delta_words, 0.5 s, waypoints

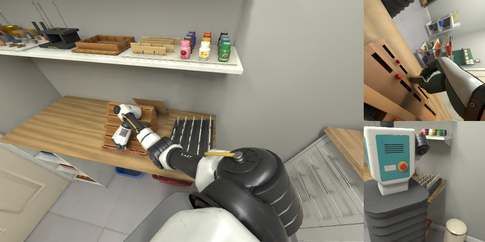R -353 619 395, -46 88 7, -11 2 -99, 1, tips 15 37 124, 24 55 125, 7 53 125, -11 43 56, -22 42 51. Base. Head -45 46. Camera 686, 0 72 70, 100 0 0

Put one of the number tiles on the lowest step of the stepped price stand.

R right 0 open 9t500495500i500506500m500506501r500500500l501500501 B500500500 E501500
